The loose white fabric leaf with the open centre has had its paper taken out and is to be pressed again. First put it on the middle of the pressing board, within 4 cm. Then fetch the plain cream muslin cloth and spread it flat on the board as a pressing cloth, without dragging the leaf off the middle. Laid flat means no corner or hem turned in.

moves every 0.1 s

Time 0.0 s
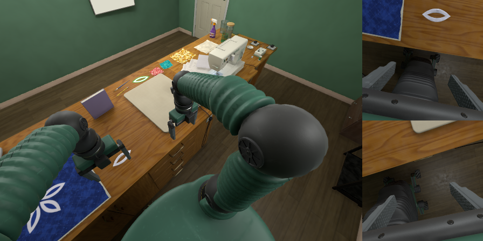C554 R502639338500600500575500567110e531540272 L437632293500600500574500567110e454542220 E458554

R500498499 L500499499500500500487
R494495496501500501500 L494509507501499501500
R485491491503500502500 L485526519502498502480
R479488489504500503500 L479537528503497503500
R477486489504500503500 L477540530504496504488
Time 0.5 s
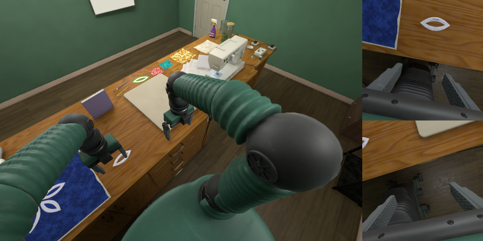C554 R496636336498600503575500567110e532540269 L432642301498600502573501569085e451544229 E458554

R478486488503500504500 L477540530504496504500
R479486488503500504500 L477539530504496504488
R478486488504499504500 L477539531505496504500
R477486489504500504500 L477539531505496504487
R477486488504500503500 L477540530505496504500
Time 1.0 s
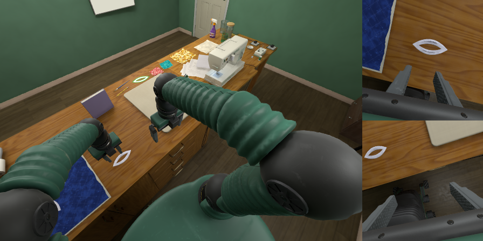C554 R483629330490599511575500567110e536541262 L419666319490599507567501574047e445555248 E458554

R478486488504500503500 L477540530505497504488
R478487488503500504500 L477539531505497504500
R478486488503500504500 L477538531504496504500
R484489491503499503500 L483529522503497503500
R493494496 L492513510
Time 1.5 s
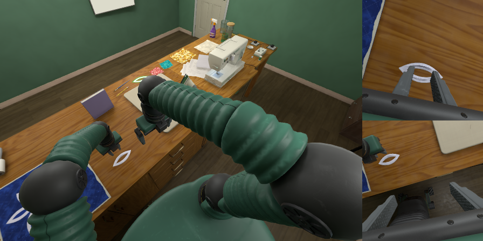C554 R473623325485597517574499567110e538541258 L409685333484598511562501578035e441572264 E458554

R499498497 L498501501502500501500
hold
hold
L500498500
hold
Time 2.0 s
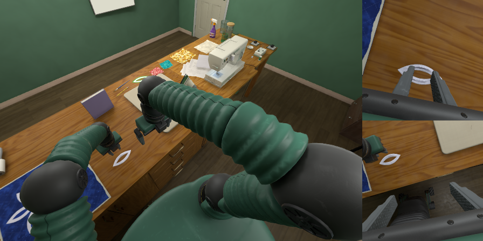C554 R473623325485597517574500567110e538541258 L408685333484598513563500578035e441572265 E458554

R500497499
hold
hold
hold
L499510500
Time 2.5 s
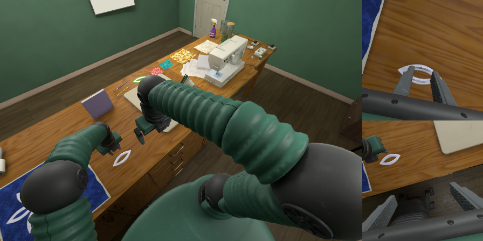C554 R473622325485597517574500567110e538541258 L408685333484598513563500578035e441572265 E458554

L497522501
L496527502
L496526503
L497526502
L497524501
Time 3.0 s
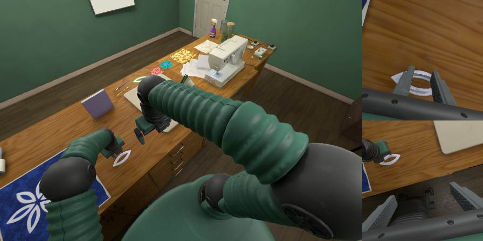C554 R473622325485597517574500567110e538541258 L406700335484598512563500578035e439581270 E458554

L498514501
hold
hold
hold
hold
hold
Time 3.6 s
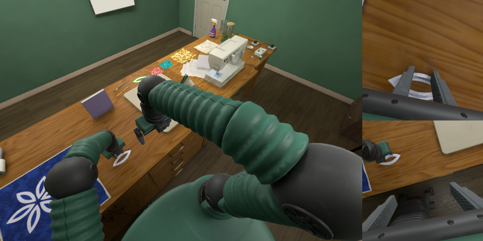C554 R473622325485597517574500567110e538541258 L406703335484598513563500578035e438584271 E458554

L500497498
hold
hold
hold
hold
L500501499
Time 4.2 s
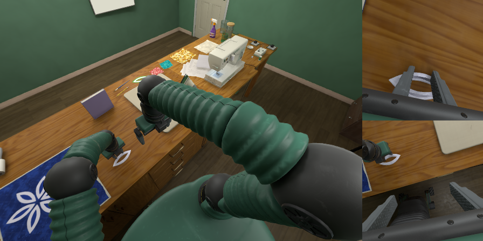C554 R473622325485597517574500567110e538541258 L406702335484598513563500578035e438584271 E458554

L500503499
L500504499
L500504499
L500504499
L500498499
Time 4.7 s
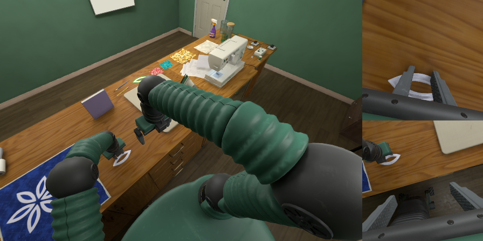C554 R473622325485597517574500567110e537541259 L406704335484598513563500578035e438585272 E458554

hold
hold
L500499499
hold
hold
hold
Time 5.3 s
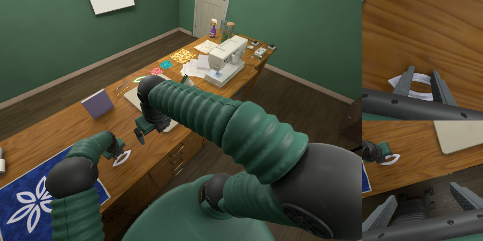C554 R473622325485597517574500567110e538541258 L406704335484598513563500578035e438585272 E458554

L500500499
L500501499500500500492
L500501498
L499501497500500500492
hold
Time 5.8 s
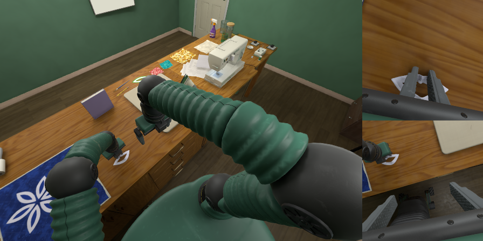C554 R473623325485597517574500567110e538541259 L406704335484598513563500578021e438585272 E458554

L499501497500500500492
L498501497
L498501497500500500494
L498501497
L499501497500500500497
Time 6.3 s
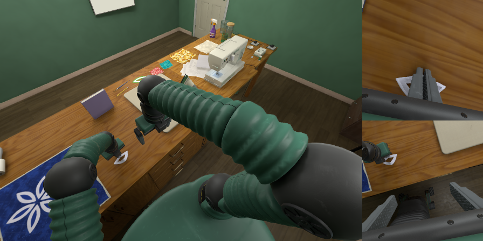C554 R473622325485597517574500567110e538541259 L405704334484598513563500578002e437584271 E458554

hold
hold
L499490497
L497479496500501500500
L490470493500507500500
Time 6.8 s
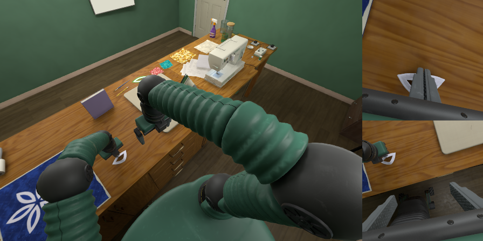C554 R473623325485597517574500567110e538541258 L404699333484598514564500577002e437581269 E458554

L482467488500512500500
L477467485500515499500
L475468484499516499500
L474468484499516500500
L474468484500516500500
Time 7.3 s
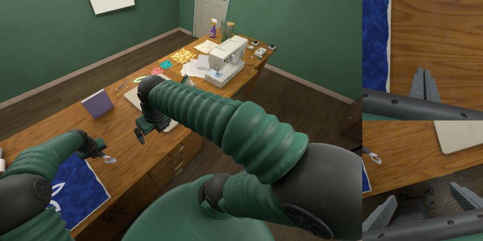C554 R473622325485597517574500567110e538541258 L392682326488598517583500556002e428570258 E458554

L475467484500517500500
L477469485500516500500
L485481490500510500500
L495493496
hold
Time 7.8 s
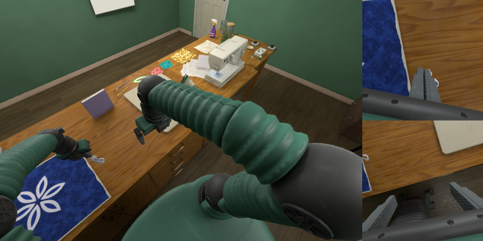C554 R473622325485597517574500567110e538541259 L384672321492598519592500540002e421565249 E458554

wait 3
L501499499
hold
L501499500
hold
hold
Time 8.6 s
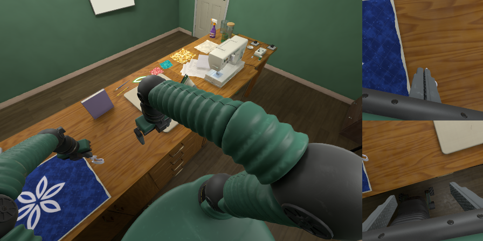C554 R473622325485597517574500567110e538541259 L384672321492598519592500540002e421566249 E458554

hold
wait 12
B500498500
B501494500
B502487501
B502480501
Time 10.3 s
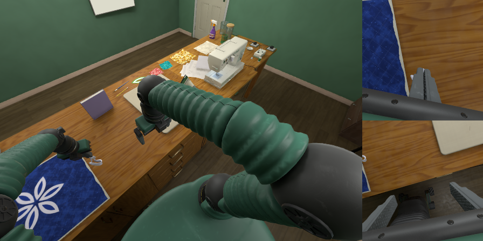C553 R474622325485597517574499567110e539541259 L384672322492598519592500540002e422566249 E458554

L504498502499500500500 B503473501
B504466501
B505460502
B505455502
B505450502
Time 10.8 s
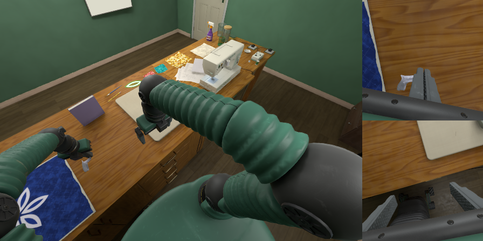C554 R474622326485597517574500567110e539541260 L385672322492598519592500540002e423566250 E458554

B506445503
B507441503
L501499501 B507438503
B508435503
B508432503
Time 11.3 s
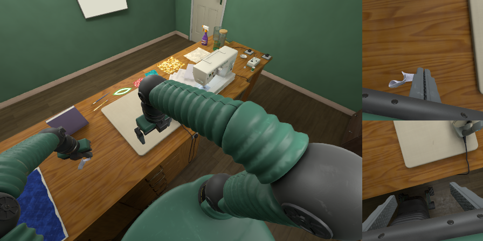C554 R474622325485597517574499567110e537541257 L385672322492598519592500540002e420566247 E458554

B508431503
B508430503
B508429503
B508430504
B508431504
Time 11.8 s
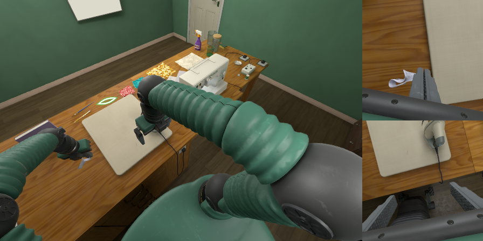C554 R473622325485597517574500567110e538541259 L384672321492598519592500540002e421566249 E458554

B508433503
B508435502
B507439503
B507443503
B506447502
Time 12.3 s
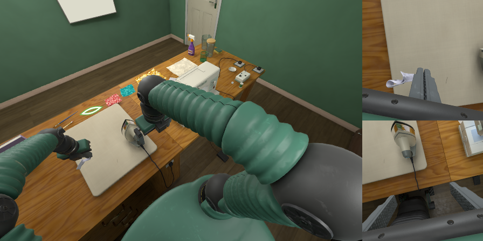C554 R473623325485597517574500567110e535541256 L383672321492598518592500540002e419566246 E458554

B505451502
B505456502
B505462502
B504468501
B503475501
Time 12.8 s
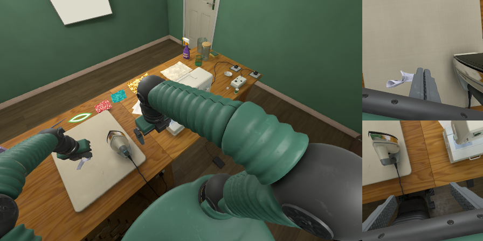C554 R473623324485597517574500567110e537541257 L383672321492598518592500540002e420566248 E458554

B502482501
B501489501
B500495500
hold
hold
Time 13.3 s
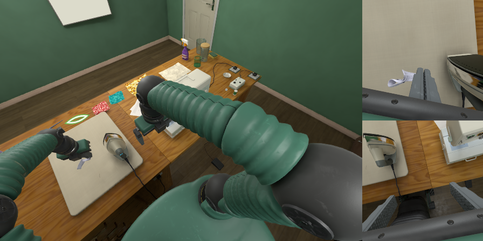C554 R473622324485597517574500567110e537541258 L383672321492598519592500540002e420566248 E458554

hold
hold
hold
hold
hold
hold
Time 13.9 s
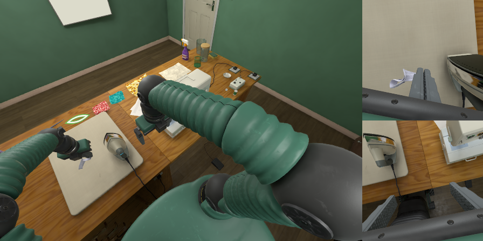C554 R473622325485597517574500567110e538541259 L384672321492598518592500540002e421566249 E458554

L486512506503501501500
L472525513507503503500
L466532517508504503500
L468531519508503503500
L476525519506502503500
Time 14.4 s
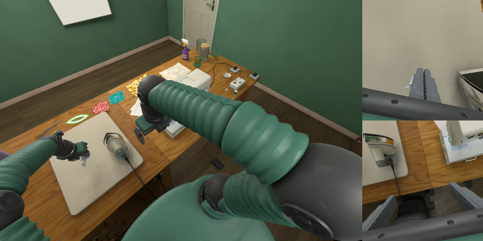C554 R473623325485597517574500567110e538541258 L371685328490596528593499536002e412577252 E458554

L485517520
L490514522
L492513523
L493512519
L495510516
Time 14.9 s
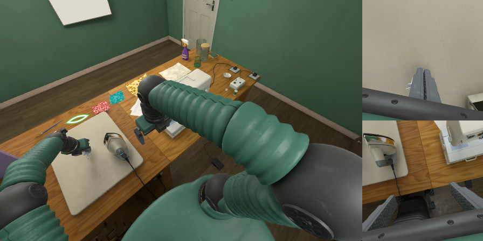C554 R473623325485597517574500567110e538541258 L365693339489595530594500535002e409593259 E458554

L495509514
L496508512
L498504507
L499500502
hold
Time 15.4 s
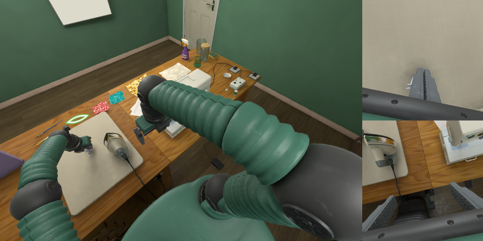C554 R473622325485597517574500567110e538541258 L363697344488595530594500535002e409602263 E458554

hold
hold
hold
hold
hold
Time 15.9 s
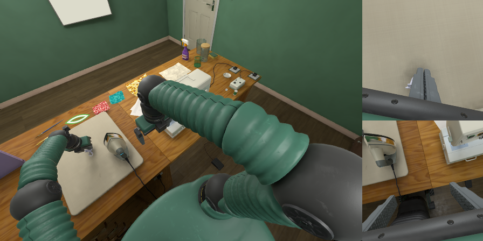C554 R473622325485597517574500567110e538541258 L363697344488595530594500535002e409602263 E458554

hold
hold
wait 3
L500501499
L500503499
L501504499
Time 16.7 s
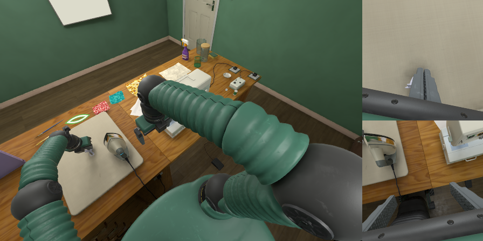C554 R473622325485597517574500567110e538541258 L363698344489595530594500535002e409603263 E458554

L501504500
L501505500
L501498499
hold
hold
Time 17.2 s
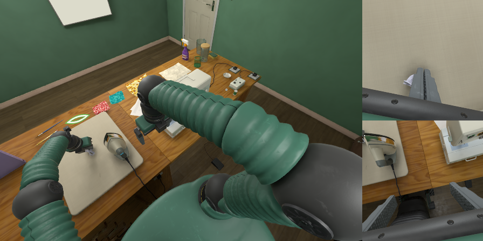C554 R473622325485597517574500567110e538541259 L363699345488595530594500535002e409603263 E458554

L500499499
hold
hold
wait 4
L500499500500500500510
L501499500500500500508
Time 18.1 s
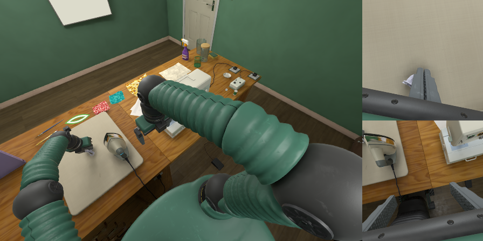C554 R473622325485597517574500567110e538541258 L363699345489595530594500535009e409603263 E458554

L502499500500500500517
hold
L502499500500500500518
L503499500
L503498500500500500510
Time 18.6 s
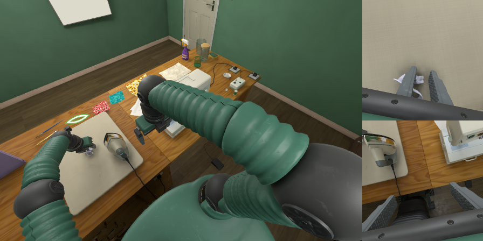C554 R473622325485597517574500567110e538541258 L364699345489595530594500535034e409603263 E458554

hold
L502499499
hold
hold
hold
hold
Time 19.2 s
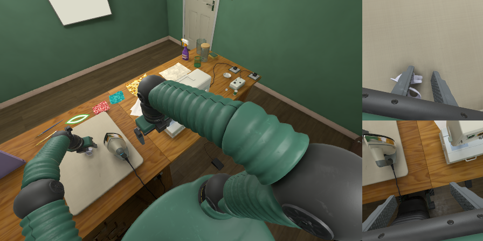C554 R473622325485597517574500567110e538541258 L364699345489595530594500535038e410603263 E458554

L501483499
L501467499
L501459498
L503460496500500500503
L506460490500499500500
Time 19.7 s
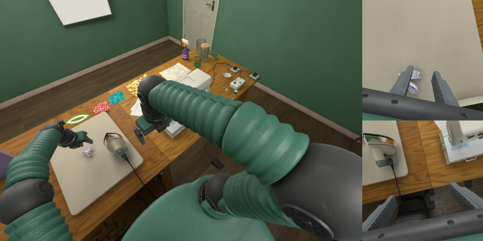C554 R473622325485597517574500567110e538541258 L365683344488595530594500535040e411593261 E458554

L510461483500498499508
L515464474499496499500
L519467467498495499508
L522469462498495499500
L523471461498495499507
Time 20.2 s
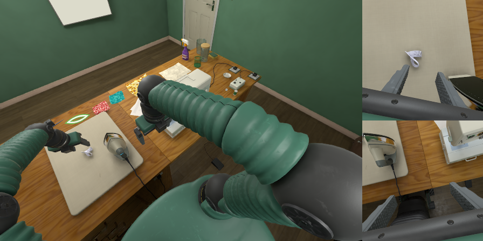C554 R473622325485597517574500567110e538541258 L374665329487595528591500542063e418569250 E458554

L523472461498495499500
L523473461498495499508
L523473461498494498500
L523472461498494498508
L523472461498495499500
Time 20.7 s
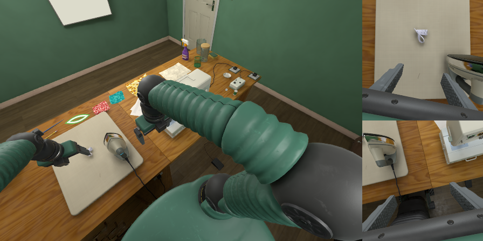C554 R473622325485597517574500567110e538541259 L386651308485596525586500551079e431551234 E458554

L524472460498495499508
L524472460498495498500
L523472461498495498507
L523473462498495499500
L523473461498494499508
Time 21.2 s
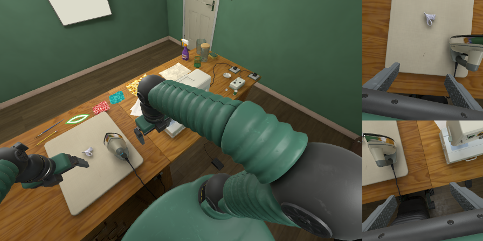C554 R473622325485597517574500567110e538541259 L398637288484596522581500559101e449542216 E458554

L523472461498494498500
L523471461498495498508
L523472461497495498500
L521474464497495499500
L514483477
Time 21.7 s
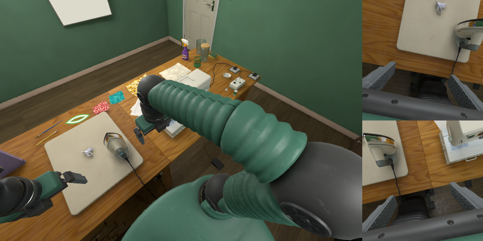C554 R473622325485597517574500567110e538541259 L408624270484597518575500566110e467541199 E458554

L506493491499499499500
hold
hold
hold
hold
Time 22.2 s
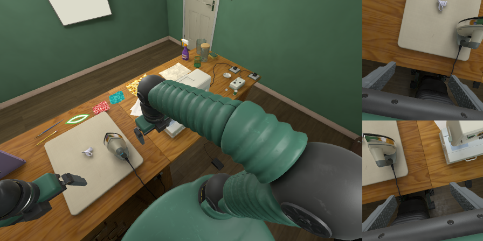C554 R473622325485597517574500567110e538541259 L410622268485597517574500567110e468541197 E458554

L490511513501497500493
L479523527502493499485
L473529534503492499500
L472529534503492499492
L473528533504492500500
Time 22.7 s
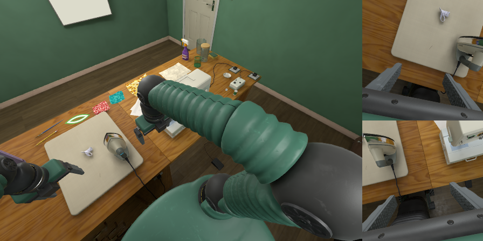C554 R473623325485597517574500567110e538541259 L398636282485597518566496575087e454540210 E458554

L475527532504492500493
L475527532504492500500
L474528533504492500493
L474528534504492500500
L473528533503492500492
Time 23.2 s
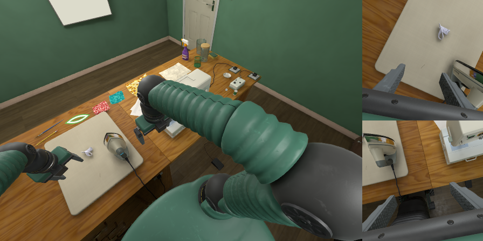C554 R473623325485597517574500567110e538541259 L386650298484597520555492583073e436547227 E458554

L474528533503492500500
L474528533504492500493
L474527533504492500500
L474527533504492500492
L473528532504492500500
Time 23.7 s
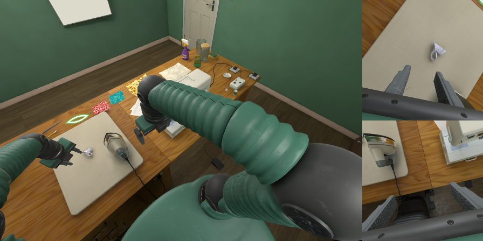C554 R473622325485597517574500567110e538541259 L370667317482596523541486590050e423561244 E458554

L474528533504492500492
L474528533504492500500
L473528533503492500493
L473527533504492500500
L476525531504493500500
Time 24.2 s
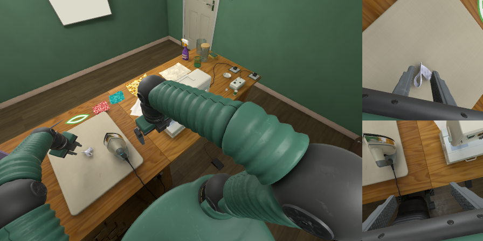C554 R473622325485597517574500567110e538541258 L356682335481595525527481594035e414585259 E458554

L484516519503496500500
hold
hold
L501497499
L500499500500499501497
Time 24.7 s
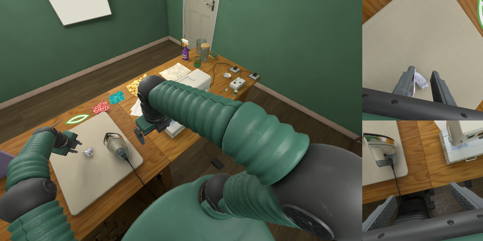C554 R473622325485597517574500567110e538541259 L353685338480595526525479595035e411594262 E458554

L499502499497496506500
L499505498495493511496
L500506498494492513500
L499506498494492513500
L499507498494492514500
